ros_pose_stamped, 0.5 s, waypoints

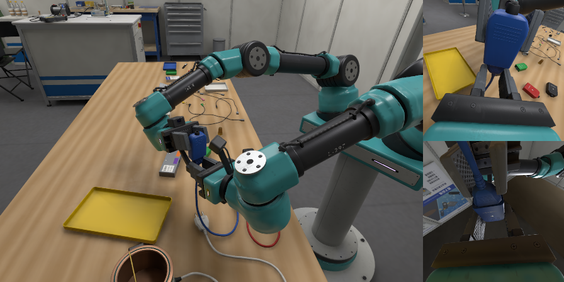R 810 -91 1028, 0 91 40, -100 0 0, 40. L 809 -70 956, 8 -98 -18, -100 -8 -1, 26. Camera 1054 299 1324, -50 -67 -55, -81 59 2
right_pose: {position: {x: 0.8103, y: -0.0907, z: 1.0280}, orientation: {x: -0.387, y: 0.385, z: 0.591, w: 0.594}}
right_gripper: {position: 0.0395}
left_pose: {position: {x: 0.8093, y: -0.0701, z: 0.9556}, orientation: {x: 0.565, y: -0.521, z: 0.473, w: 0.431}}
left_gripper: {position: 0.0255}

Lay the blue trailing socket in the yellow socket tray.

right_pose: {position: {x: 0.8104, y: -0.0905, z: 1.0283}, orientation: {x: -0.389, y: 0.388, z: 0.590, w: 0.592}}
right_gripper: {position: 0.0545}
left_pose: {position: {x: 0.8093, y: -0.0700, z: 0.9548}, orientation: {x: 0.564, y: -0.521, z: 0.473, w: 0.432}}
left_gripper: {position: 0.0000}
